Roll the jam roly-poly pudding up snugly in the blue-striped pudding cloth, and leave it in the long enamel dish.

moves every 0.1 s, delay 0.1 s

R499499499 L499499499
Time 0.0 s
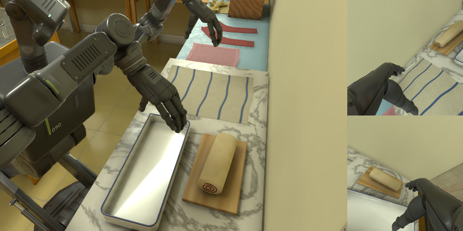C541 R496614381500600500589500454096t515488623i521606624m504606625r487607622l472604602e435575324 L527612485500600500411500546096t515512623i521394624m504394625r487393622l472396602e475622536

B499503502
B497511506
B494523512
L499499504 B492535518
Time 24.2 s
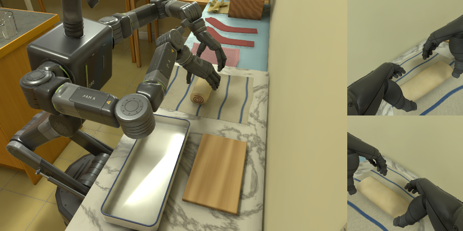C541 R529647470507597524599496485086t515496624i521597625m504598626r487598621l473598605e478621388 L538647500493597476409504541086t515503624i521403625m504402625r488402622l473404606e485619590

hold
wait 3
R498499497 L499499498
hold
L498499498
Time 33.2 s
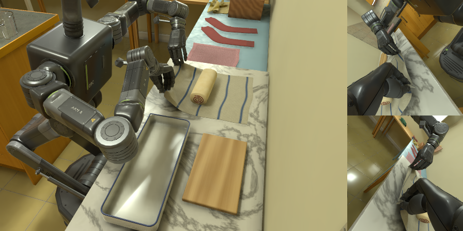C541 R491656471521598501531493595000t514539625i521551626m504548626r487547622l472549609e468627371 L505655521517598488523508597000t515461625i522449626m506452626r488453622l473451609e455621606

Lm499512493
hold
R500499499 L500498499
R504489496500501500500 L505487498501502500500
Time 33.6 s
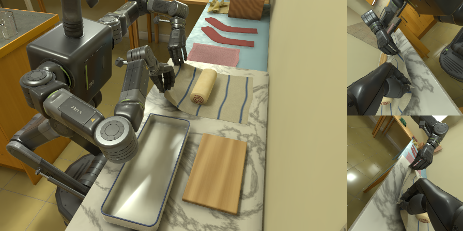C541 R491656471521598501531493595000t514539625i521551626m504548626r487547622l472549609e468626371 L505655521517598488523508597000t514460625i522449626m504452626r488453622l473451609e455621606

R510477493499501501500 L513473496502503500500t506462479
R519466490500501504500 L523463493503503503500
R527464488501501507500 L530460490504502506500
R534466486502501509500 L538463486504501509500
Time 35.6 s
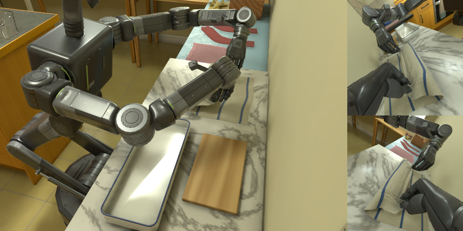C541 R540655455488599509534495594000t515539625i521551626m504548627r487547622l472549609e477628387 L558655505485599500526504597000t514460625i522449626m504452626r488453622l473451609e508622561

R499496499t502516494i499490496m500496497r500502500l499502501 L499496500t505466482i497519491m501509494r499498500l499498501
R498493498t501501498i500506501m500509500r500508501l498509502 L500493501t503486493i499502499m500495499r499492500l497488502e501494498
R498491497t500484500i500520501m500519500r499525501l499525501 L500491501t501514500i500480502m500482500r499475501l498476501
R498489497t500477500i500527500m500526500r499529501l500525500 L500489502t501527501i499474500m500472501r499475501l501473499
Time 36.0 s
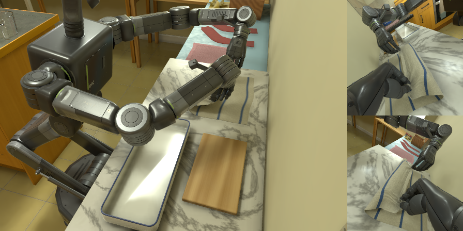C541 R540653454488599509534495594000t515538624i521553626m504553626r487553622l471555611e477628387 L558654505485599500526504597000t514458624i522447626m503447626r487447622l470443611e508621561

R501482496t500478501r501518499l502520498 L502482501t501530501i499476498m501478499r501483499
R505476494499500499500t500488500i500512498m500513499r501509499l501510498 L506476500499500499500t500516500m501487499r501491499l501491499
R513480490497500494500r501504499l501505499 L514479499498500494500t500504499i500496499r501494499l501496500
R519491488495500487500 L520490499496500488500
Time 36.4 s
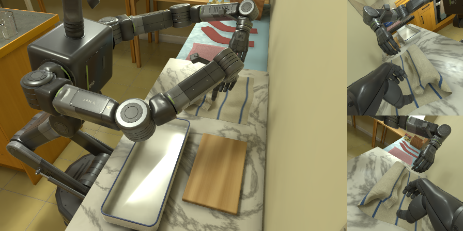C541 R542646453489599509534496594048t515515625i521578625m504577626r488577622l472580609e478624387 L560647506486599499526504597050t515486624i521421625m504422625r487424622l472420609e508618559

R523504487494500483500 L523502500495499483500
R523513487494499481500 L523512500495499481500
R523518487493499480500 L523517500494499480500
R523520487493499480500e496510492 L522519499494500480500e494512513
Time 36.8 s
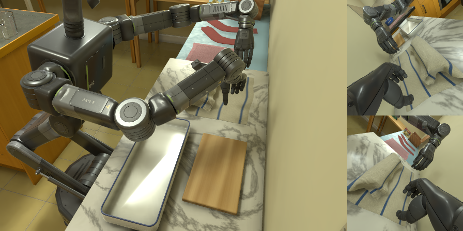C541 R552649447512599501532495594050t515514625i521579625m504579625r488579622l472581609e477623387 L571649506509599493526504597049t515485624i521421625m504421625r488421621l473418610e508618560

R524524488494500483500 L523523498495500482500
R523527489495500487500 L523526497496499486500
R519527492497500492500 L519528496497499492500
R514523494 L514523496499500496500
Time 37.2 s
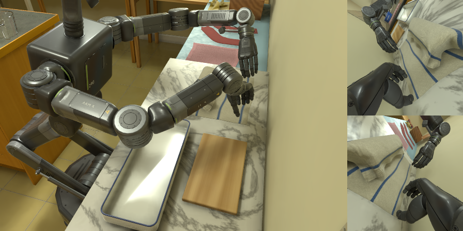C541 R563659443532594494531496595050t515514625i521579625m504579625r488579622l472581609e476628385 L581659505530595488526504597049t515485624i521421625m504421625r488421621l473418610e507623563

R507513496 L507513497
R502504498
hold
hold
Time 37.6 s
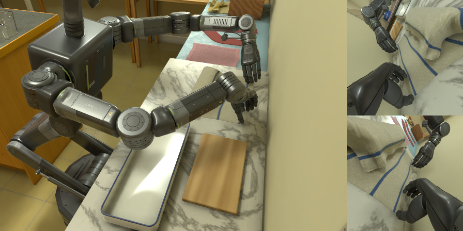C541 R566664442534594493531495595050t515514625i521579625m504579625r488579622l472581609e477631387 L585664504532594487526504596049t515485624i521421625m504421625r488421621l473418610e508627560

R498499500
R498501499 L499500499
R499503499 L499503499
R499505499 L499504499
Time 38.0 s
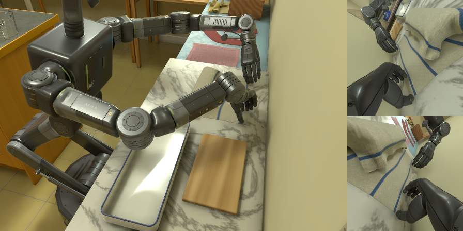C541 R566664442534594493531495595050t515514625i521579625m504579625r488579622l472581609e477631387 L585664504532594487526504596049t515485624i521421625m504421625r488421621l473418610e508627561

R500504499 L499504499
R500503499 L500503499
R500503499t500501500 L500503498
L500504498
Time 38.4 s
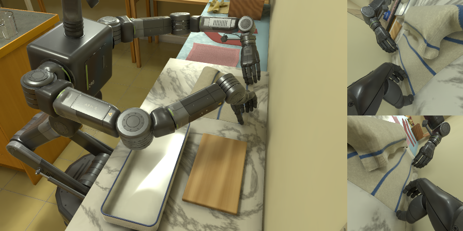C541 R566666442534594493531496595050t515514625i521579625m504579625r488579622l472581609e477632387 L585666504532594487526504596049t515485624i521421625m504421625r488421621l473418610e508627560

Lt500500501
hold
Lt501499501
hold
Rt501504500i500497500m500497500r500497500l500497500 Lt500497500i500503500m500503500r500503500l500501500
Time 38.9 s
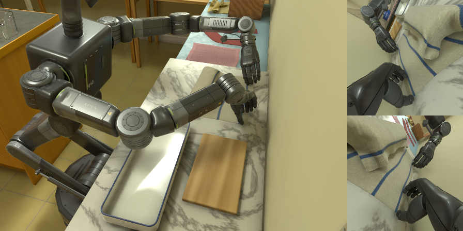C541 R566666442534594493531496595050t514514624i521579625m504579625r488579622l472581609e477632388 L585666504532594488526504597050t515486625i521421625m504421625r488421621l473418610e508627560

R501503500t501505500i500495500m500495500r500495500l500495500 L500504498499500500500t500495500i500505500m500505500r500505500l500503500
R501503501502500500500m500495500r500495500l500495500 L500504497i500505500m500505500r500505500
R501503502t501505500i500495500m500495500r500495500l500495500 L499503496498500501500t500495500i500505500m500505500r500505500l500503500
R501503502i500495500m500495500r500495500l500495500 L498503496t501495500i500505500m500505500r500505500l500503500
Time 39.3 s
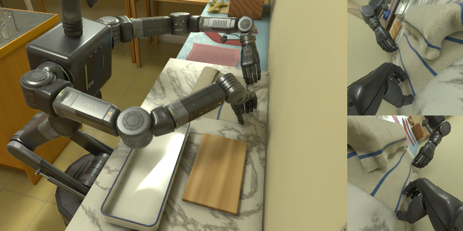C541 R567666442534594493531495595045t514514625i521574625m504574625r488574622l472576609e477632388 L585666504533594488525504597044t514485625i521426625m504426625r488426622l473421610e508628560

R501503503502500499500t501506500i500496500m500495500r500495500l500495500 L498503495t501494500i500504500m500505500r500505500l500503500
R500502503t501501500i500496500m500495500r500495500l500495500 L498503495i500505500m500505500r500505500l500503500
R500503503i500496500m500495500r500495500l500495500 L498503494498501501500t502493500i500505500m500505500r500505500l500503500
R500502503i500496500m500495500r500495500l500495500 L497503495t502492499i500504500m500505500r500505500l500503500
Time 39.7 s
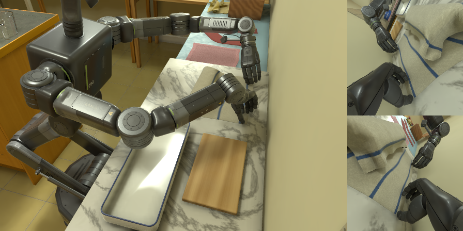C541 R567666443535594494531494595040t513513625i521569625m504567625r488568622l472570609e477633388 L585666503532594487525505597037t512484625i521432625m504433625r488432622l473425610e508628560

R501502503502499500500i500496500m500495500r500495500l500495500 L497503495i500504500m500505500r500505500l500504500
R501502503i500496500m500495500r500495500l500495500 L497503495t503491500i500504500m500505500r500505500
R500503503i500496500m500495500r500495500l500495500 L498502495499500501500i500504500m500505500r500505500l500504500
R500503504502500499500i500495500m500495500r500495500l500495500 L498503496t503493500i500503500m500505500r500505500l500505500
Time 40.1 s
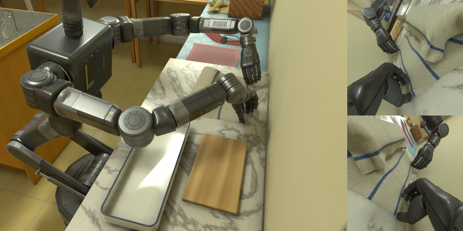C541 R568666445535594495531493595037t512510624i521564625m504561625r488561622l472563609e478633389 L584666501532594485526506596027t512480625i521438625m504439625r488439622l473429610e508628560

R500503504t503505500i500496500m500495500r500495500l500495500 L498503495498500501500t503491499i500504500m500505500r500505500l500505500
R500503503i500496500m500495500r500495500l500495500 L497503495t503490499i500504500m500505500r500505500l500506500
R500503503502500500500i500495500m500494500r500495500l500495500 L497503495i500504501m500505500r500505500l500506500
R500503504m500494500r500495500l500494500 L498503495499501501500t503493500i500503501m500505500r500505500l500506500
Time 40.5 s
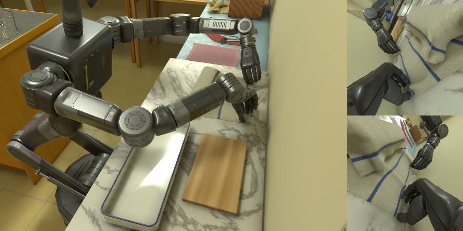C541 R568666446536593496531492595032t512510624i521558625m504555626r488555622l472557609e478633390 L584666500532593484526508596015t512474624i521444625m504445625r488445622l472436610e508629560

R500503504502500500500i500495500m500494500r500494500l500494500 L498503495t502494500i500504500m500505499r500505500l500506500
R500502503i500495500m500495500r500494500l500495500 L498503496499500501500t502494500i501504500m500505500r500505500l500506499
R500501502i500495500 L498502496t502493500i500504500m500504500r500504500l500506499
R500499501i500495499 L498499498t502493500i500503500l500506500
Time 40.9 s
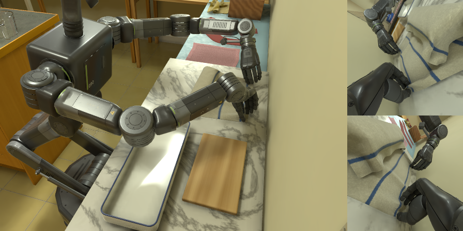C541 R568666447536593497531491595024t512511624i521552625m504548626r488548622l472550609e478633391 L584666498531593483526509596003t513468624i521451625m504451626r487451622l472444609e508629559

R499495501t503511500i500498499 L498495499t502493500i500502500
R498490501t504525497i499494497m501496497 L498491499t502492499l500505500
R496484501t504535491i498487494m501493495 L496485499t501491499
R493481501t503530491i498487494m501493496 L493481501t501490497i499504498m500503498
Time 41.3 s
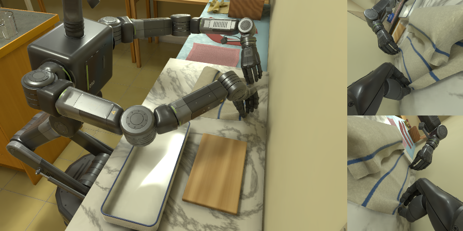C541 R569664448535593498531491595002t515528623i521545623m504544624r488547622l472549609e478633391 L584664498531594483526509596000t514465625i521450625m504452626r488453622l472450609e508629559

R491481501t501513496i498492497m500498499 L491479502t503476491i498512495m501507496
R490483502t501510498i496494498m500499500 L490482502t505465483i498520491m501511494
R493488501t501511497i497493497 L493488501t506462480i498522489m501512493
Rt501512497
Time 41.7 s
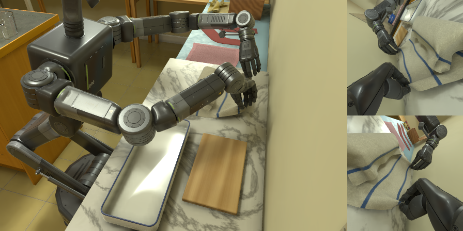C541 R566657449536593498531491595000t515533623i521546624m504544624r488547622l472549609e478630389 L580657499531594483526509596000t514463625i520450625m505452626r488453622l472451609e507626562

hold
hold
hold
hold
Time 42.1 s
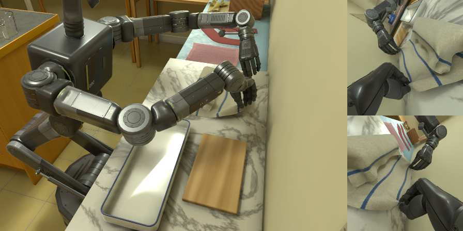C541 R566656449536593498531491595000t515533623i522545624m504544624r488547622l472549609e478629389 L580656499531594483526510596000t515462625i522449626m504452626r488453622l472451609e507626562

R492487502500501502500 L492488502502501501500
R485475503500501504500 L486477505503503502500
R476463506500502505500 L479467508504503503500
R471462507500501505500 L474465510504502503500
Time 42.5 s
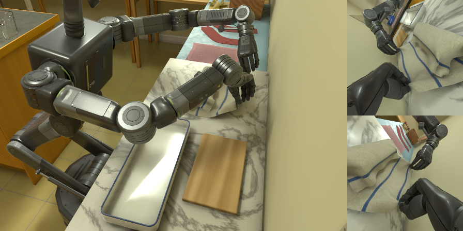C541 R562650450532595497532492594000t515533623i522545624m504544624r488547622l472549609e478627388 L577651500528595484528508596000t515462625i522449626m504452626r488453622l472451609e507624563

R467463510500501504500 L469466511503501503500
R463467512500500504500e495481490 L466469512501501503500e488488521
R460474513 L463476513501500503500e484492525
R457481513500500502500t502516495i498491496m501497499 L460481513e482495527
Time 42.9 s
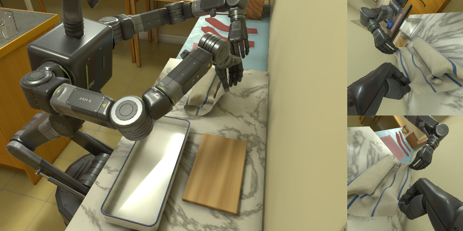C541 R548636454527596497533494594000t515533623i522545624m504544624r488547622l472549609e476620384 L565638505525596487529506596000t515462625i522449626m504452626r488453622l472451609e503619570

R454490515500500500500t502514495 L457489514500500500500e476501532
R452498516500500498500t502516495m500497498 L456497515499501498500
R453507516499500495500t502519493i497489495m500496497 L456505515498500496500
R454516515498500494500t502523491i496487494m500495497 L457514514498500494500
